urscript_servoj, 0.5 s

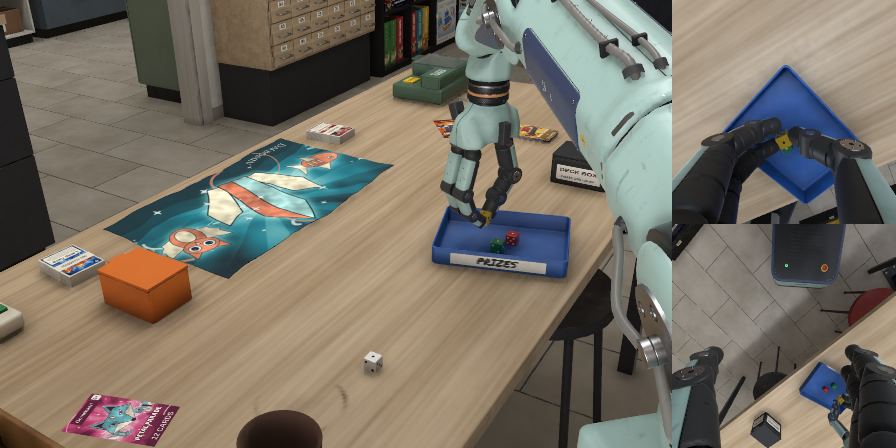R joints -22 25 -5 107 -39 65 -77, 529 -130 270, 0 0 -100, 0 100 0, 152, tips 0 -92 177, 15 90 178, -15 90 178. L joints -11 77 -6 40 -38 80 103, 785 97 63, 0 0 -100, 35 -94 0, 8, tips 0 17 176, 15 -12 176, -15 -16 178. Torso joints 511. Camera -196 492 578, 88 -15 -46, -18 -98 -4
servoj([-0.3753, 0.4388, -0.0811, 1.8750, -0.6748, 1.1342, -1.3489]) # right
rq_move(0) # right
set_thumb([0.000, -0.092, 0.177]) # right
set_index([0.015, 0.090, 0.178]) # right
set_middle([-0.015, 0.090, 0.178]) # right
servoj([-0.1849, 1.3433, -0.1023, 0.6899, -0.6642, 1.3954, 1.7970]) # left
rq_move(241) # left
set_thumb([0.000, 0.017, 0.176]) # left
set_index([0.015, -0.012, 0.176]) # left
set_middle([-0.015, -0.016, 0.178]) # left
set_torso([0.511])

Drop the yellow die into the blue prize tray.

servoj([-0.3747, 0.4393, -0.0809, 1.8744, -0.6743, 1.1348, -1.3501]) # right
servoj([-0.1919, 1.3786, -0.1030, 0.6378, -0.6566, 1.3766, 1.8266]) # left
rq_move(255) # left
set_thumb([0.000, 0.012, 0.173]) # left
set_middle([-0.015, -0.009, 0.176]) # left
